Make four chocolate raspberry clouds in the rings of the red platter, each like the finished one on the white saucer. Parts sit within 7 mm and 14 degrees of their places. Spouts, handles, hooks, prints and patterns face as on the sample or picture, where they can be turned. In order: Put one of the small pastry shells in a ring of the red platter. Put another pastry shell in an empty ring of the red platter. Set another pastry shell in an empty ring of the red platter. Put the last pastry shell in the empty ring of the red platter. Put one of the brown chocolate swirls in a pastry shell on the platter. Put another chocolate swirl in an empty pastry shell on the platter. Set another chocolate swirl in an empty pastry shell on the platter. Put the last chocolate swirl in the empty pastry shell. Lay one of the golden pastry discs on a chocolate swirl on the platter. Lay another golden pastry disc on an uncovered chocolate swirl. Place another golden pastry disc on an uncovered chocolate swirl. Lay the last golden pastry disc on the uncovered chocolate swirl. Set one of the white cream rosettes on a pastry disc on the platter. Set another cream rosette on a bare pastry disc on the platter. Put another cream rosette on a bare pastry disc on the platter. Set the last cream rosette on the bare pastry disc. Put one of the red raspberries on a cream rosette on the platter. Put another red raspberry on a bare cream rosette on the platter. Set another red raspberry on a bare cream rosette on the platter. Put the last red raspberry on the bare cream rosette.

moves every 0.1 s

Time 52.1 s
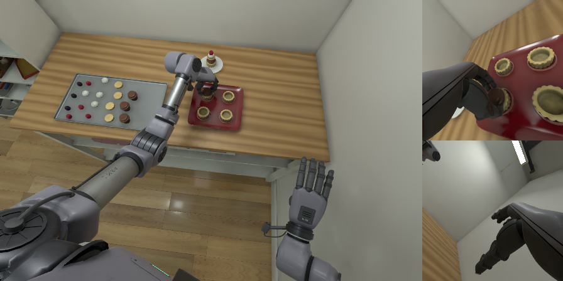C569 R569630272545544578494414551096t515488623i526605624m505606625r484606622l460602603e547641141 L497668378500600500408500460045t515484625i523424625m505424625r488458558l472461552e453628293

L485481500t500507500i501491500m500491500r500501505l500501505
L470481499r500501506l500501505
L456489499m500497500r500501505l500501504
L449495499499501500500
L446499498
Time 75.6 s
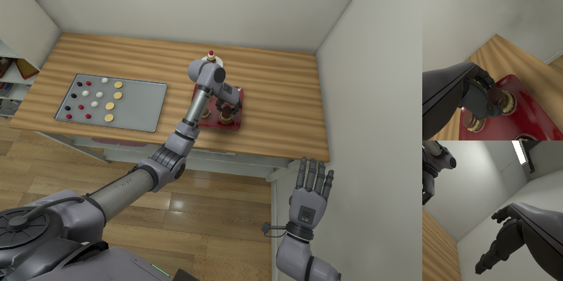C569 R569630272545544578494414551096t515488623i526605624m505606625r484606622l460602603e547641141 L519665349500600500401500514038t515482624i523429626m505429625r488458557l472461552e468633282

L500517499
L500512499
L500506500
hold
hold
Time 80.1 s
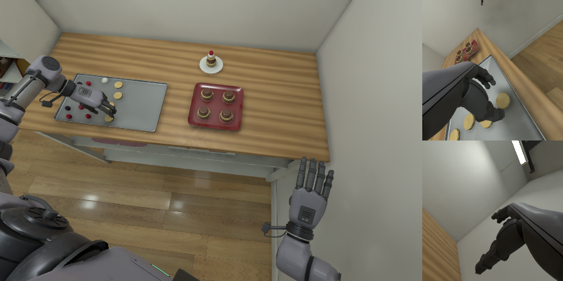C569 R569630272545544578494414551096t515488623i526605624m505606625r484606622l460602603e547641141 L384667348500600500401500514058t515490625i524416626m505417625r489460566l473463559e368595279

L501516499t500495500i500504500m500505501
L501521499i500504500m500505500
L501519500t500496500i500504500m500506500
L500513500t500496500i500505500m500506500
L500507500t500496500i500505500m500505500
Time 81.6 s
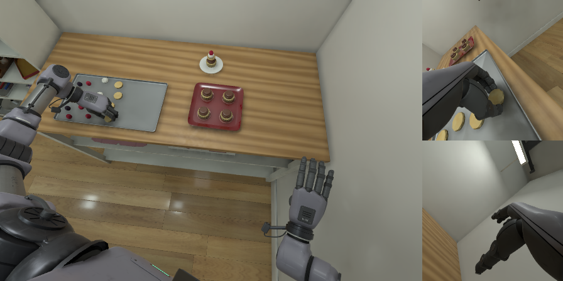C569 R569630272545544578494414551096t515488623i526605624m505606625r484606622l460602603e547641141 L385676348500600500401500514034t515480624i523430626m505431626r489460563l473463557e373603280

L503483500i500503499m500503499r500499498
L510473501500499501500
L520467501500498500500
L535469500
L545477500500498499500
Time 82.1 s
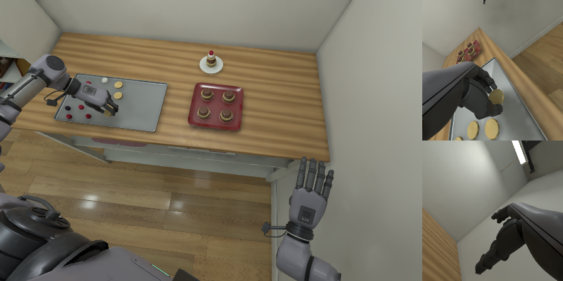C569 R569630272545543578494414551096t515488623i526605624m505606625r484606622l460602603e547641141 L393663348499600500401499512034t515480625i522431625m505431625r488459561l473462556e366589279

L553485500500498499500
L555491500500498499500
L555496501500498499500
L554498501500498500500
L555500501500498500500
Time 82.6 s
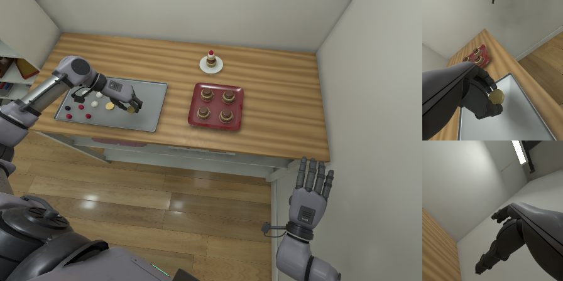C569 R569630272545544578494414551096t515488623i526605624m505606625r484606622l460602603e546641141 L421659348499600500400499509033t515480625i522431625m505431625r488459561l473462556e370598279

L555500501500498500500
L556500501500498499500
L556500501501498499500
L554501501501498500500
L553501500500498500500
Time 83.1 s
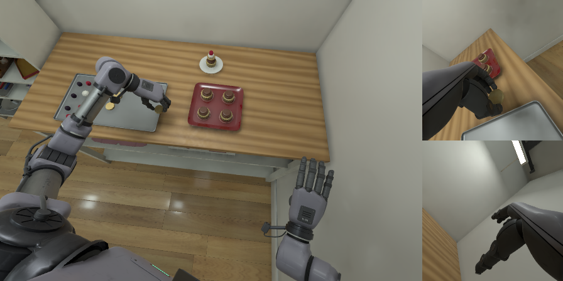C569 R569630272545543578494414551096t515488623i526605624m505606625r484606622l460602603e546641141 L450659348499600500400499505033t515479625i522431625m505432625r489459561l473462556e392624281

L555500501
L556500501500498500500
L556500501
L554500500500498500500t501495499m500503499l500500499
L554500500500498500500
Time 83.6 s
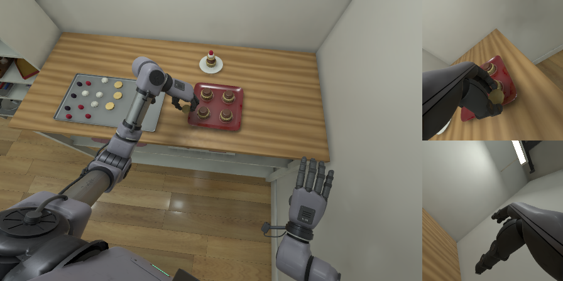C569 R569630272545543578494414551096t515488623i526605624m505606625r484606622l460602603e546641141 L479659348500600500400500501033t515479625i522431625m505432625r489459561l473462555e426638282

L555500500501498500500
L555500500501498500500
L553500501
L552500501500498500500
L549500501
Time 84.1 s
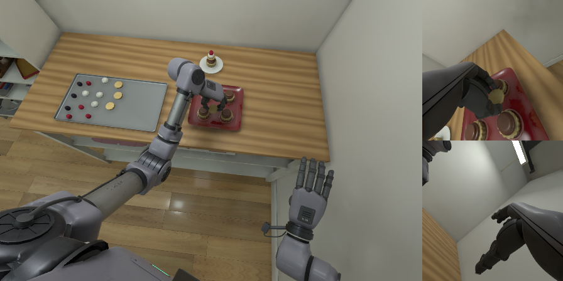C569 R569630272545543578494414551096t515488623i526605624m505606625r484606622l460602603e546641141 L507659349500600500400500498032t515479624i522431625m505432625r489459561l473462555e458637280

L537500500
L525500500501499500500
L512500500
hold
hold
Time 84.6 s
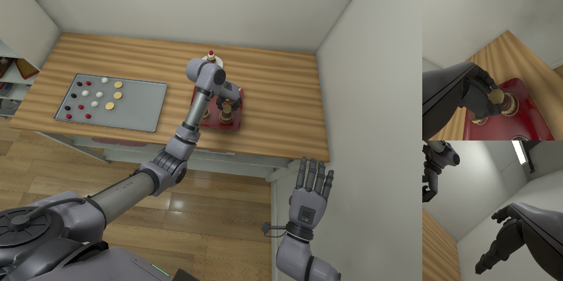C569 R569630272545544578494414551096t515488623i526605624m505606625r484606622l460602603e546641141 L519659349500600500400500497032t515479624i522431625m505432625r488459561l473462555e468634279

hold
L500506500
L500512500t499495499
L500515500
L500513500
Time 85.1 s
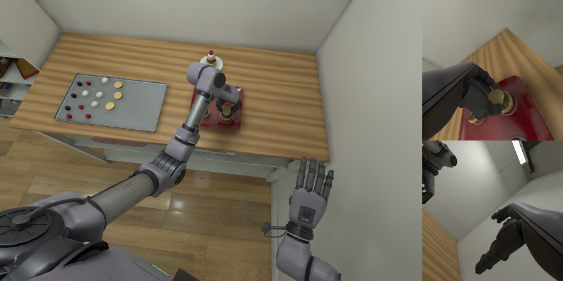C569 R569630272545544578494414551096t515488623i526605624m505606625r484606622l460602603e547641141 L519663349500600500400500497032t514479624i522431625m505432625r488459561l473462555e468635278

L500509500
L500505500
hold
hold
hold
L500501500500499500500t500498500i500501500m500501500
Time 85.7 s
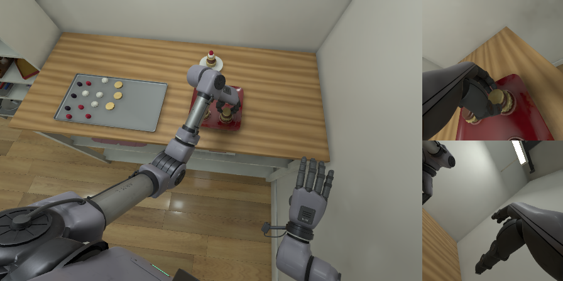C569 R569630272545544578494414551096t515488623i526605624m505606625r484606622l460602603e547641141 L519665349500600500400500496032t514479624i522431625m505432625r489459561l473462555e468635278

Lt500501500i500499500m500501500
L500500500500499500500m500499500
L500500500500499500500t500501500i500499500
L500500500500498500500t500501500i500499500m500498500
L499498500t500501500i500498500
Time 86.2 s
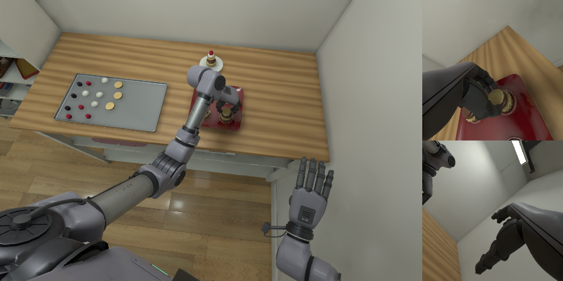C569 R569630272545544578494414551096t515488623i526605624m505606625r484606622l460602603e547641141 L519665349500600500400500494036t514481624i523430625m505430625r488459561l473462555e468636277

L498492500500499500500t500505500i501495500m500495500
L493486500500499500500t501508500i501491500m500490500r500501503l500501502
L478485503500498500500t501510500i501489500m500488500r500501504l500501504
L462489504499497500500t501506500
L451495505499497500500t500502500r500500502
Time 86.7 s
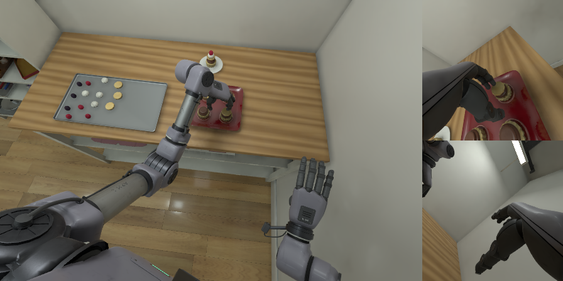C569 R569630272544544578494414551096t515488623i526605624m505606625r484606622l460602603e547641141 L508659350500600500400500490058t515490624i524418625m505417625r489460564l473463558e461637279

L446498506500497500500r500500502l500500501
L445500506500497500500l500500501
L444500506500497500500
L444501506499496500500
L445501505499496500500
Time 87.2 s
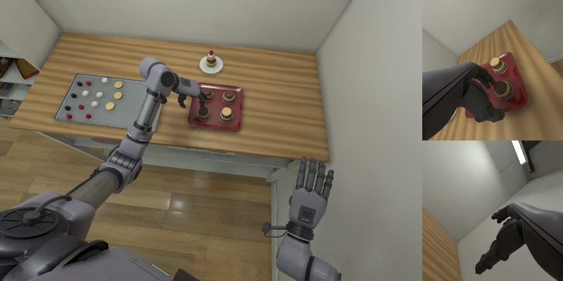C569 R569630272544544578494414551096t515488623i526605624m505606625r484606622l460602603e547641141 L479659353500600500401500484058t515490624i524417625m505417625r489460566l473463559e431639282

L445500506500496500500
L445500506500497500500
L446500506500497500500
L446501506500496500500
L445501506500496499500
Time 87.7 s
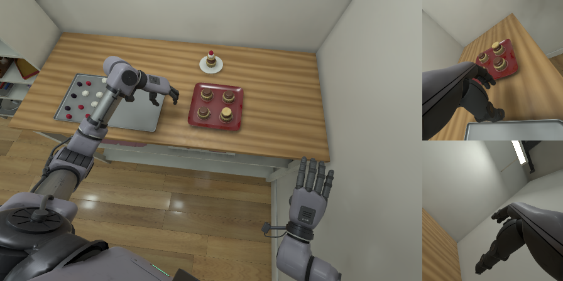C569 R569630272544544578494414551096t515488623i526605624m505606625r484606622l460602603e547641141 L450659356500600500403500478058t515490624i524417625m505417625r489460566l473463559e398628281

L443501506500496499500
L445500506500497500500
L445500506500497500500
L446500506500496500500
L445500506500496500500
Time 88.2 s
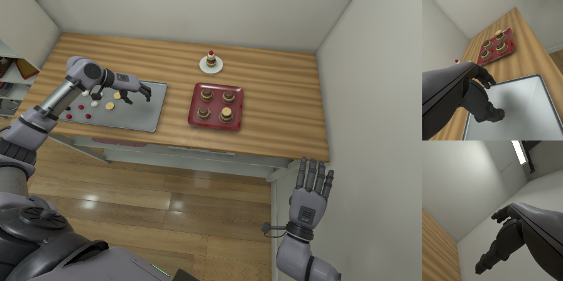C569 R569630272544544578494414551096t515488623i526605624m505606625r484606622l460602603e547641141 L421659360500600500404500471058t515490624i524417625m505417625r489460566l473463559e374605279

L444500506500496500500
L446500505500497500500
L445501505500497500500
L447503505500497500500
L450509505499496501500
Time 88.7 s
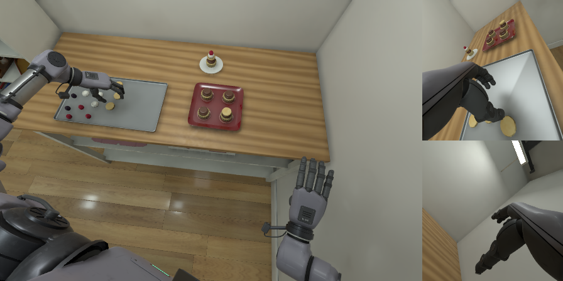C569 R569630272544544578494414551096t515488623i526605624m505606625r484606622l460602603e547641141 L393660363501600500406501466058t515490624i524417625m505417625r489460566l473463559e367590279

L457515505499497501500
L472520503500498500500
L488521501500498500500
L497514500
L500505500
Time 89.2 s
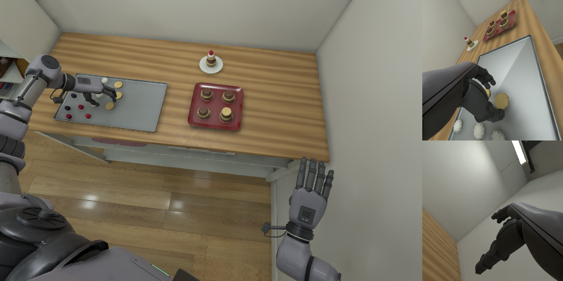C569 R569630272545544578494414551096t515488623i526605624m505606625r484606622l460602603e546641141 L382668364501600500407501462058t515490624i524417625m505417625r489460566l473463559e372599281

hold
hold
L500508500500500501500t500498500i500502500m500502500
L501515500t500495500i499505500m500505500
L502518500t500495500
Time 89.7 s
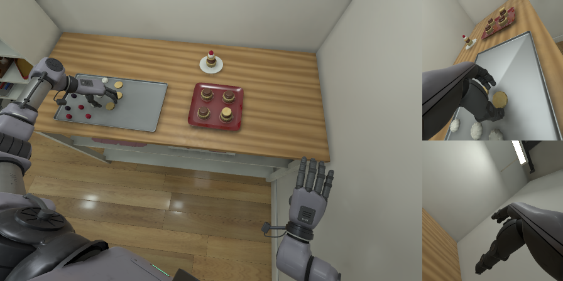C569 R569630272545544578494414551096t515488623i526605624m505606625r484606622l460602603e546641141 L383672364500600500407500462052t515487624i523420625m505420625r489460566l473463559e373601282

L500516500t500495500i500505500m500505500
L499512500t500496500i500505500m500505500
L500506500t500496500i500505500m500505500
L500502500t500496500i500505500m500505500
L500501500t500496500i500504500m500505500
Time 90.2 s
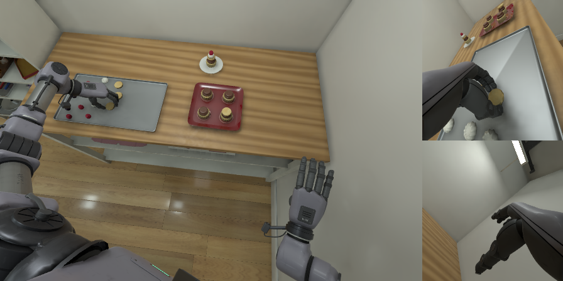C569 R569630272545544578494414551096t515488623i526605624m505606625r484606622l460602603e546641141 L383676364500600500407500462039t515481624i523428625m505427625r489460566l473463559e376605283

Lt500496500i500504500m500505500
Lt500501500i500504500m500505500
Lt500499500i500499500m500501500
Lt500495499i500501500m500501499r500500498l500500499
Lt501493499r500500497l500500498
Ll500500497
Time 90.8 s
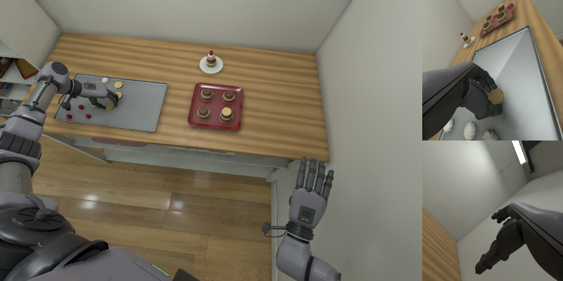C569 R569630272545544578494414551096t515488623i526605624m505606625r484606622l460602603e547641141 L383676364500600500407500462035t515479624i523429625m505429625r489460564l473463558e376605283

Li500503500m500503500r500500497
Lt500496500l500499498
L500499500500499500500r500499498
L500493500i500503499r500499498l500499499
L502484500t500494499i500503499m500503499
L510472500501499501500
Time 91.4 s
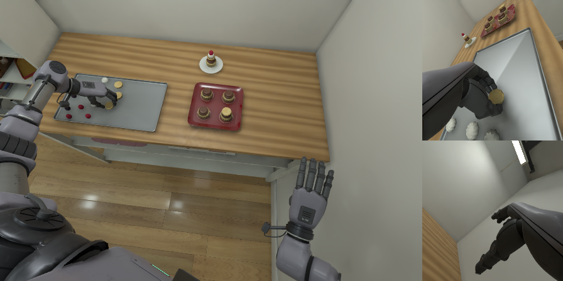C569 R569630272545544578494414551096t515488623i526605624m505606625r484606622l460602603e547641141 L383673364500600500408500461034t515479625i523430625m505430626r488459560l473461555e374603282

L521466498500498500500
L535469496500498500500
L545477495500498499500
L553485494500498499500
L555491493500498499500
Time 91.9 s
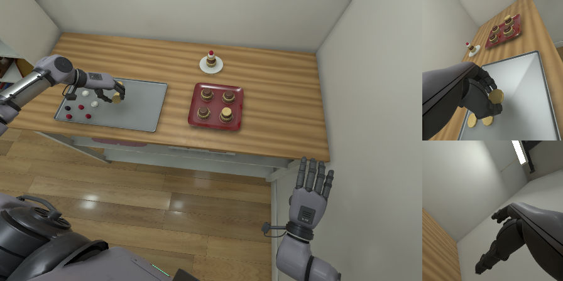C569 R569630272545543578494414551096t515488623i526605624m505606625r484606622l460602603e547641141 L401660362499600500409499458033t515478624i523430625m505431625r488459560l473461555e365587278

L555497494500498499500
L554499495500498499500
L556500495500498499500
L556500494500498500500
L554500495500498500500
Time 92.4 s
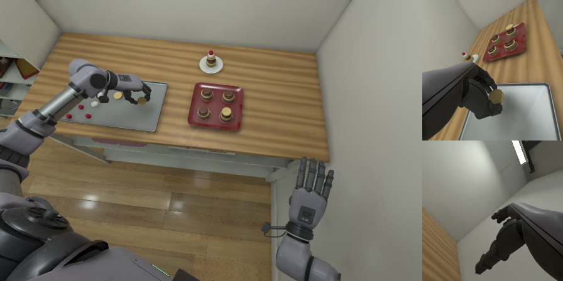C569 R569630272545543578494414551096t515488623i526605624m505606625r484606622l460602603e546641141 L430659358500600500411499455033t515478624i523430625m505431625r488459560l473461555e373607276

L555500495501498500500
L554500495501498500500
L554501495500498500500
L555501495500498500500
L555500495500498500500
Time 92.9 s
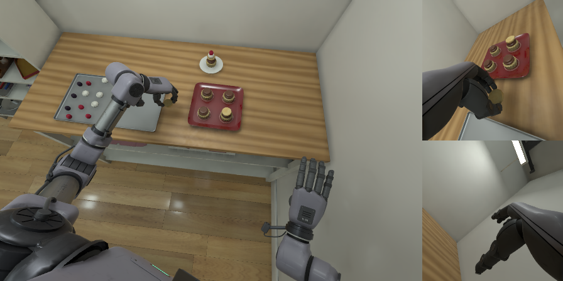C569 R569630272545543578494414551096t515488623i526605624m505606625r484606622l460602603e546641141 L459659356500600500413500451032t515478624i523430625m505431625r488459560l473461555e402634276

L555500494500498500500
L555500494500498500500
L553501494500498500500
L548501495500498501500
L538500496
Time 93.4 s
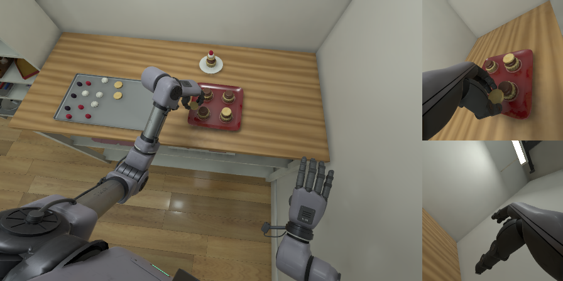C569 R569630272545543578494414551096t515488623i526605624m505606625r484606622l460602603e546641141 L486659353500600500415500448032t515478624i523430625m505431625r488459560l473461555e439644274

L526500497500499500500
L512500499
hold
L500500500
hold
L500501500
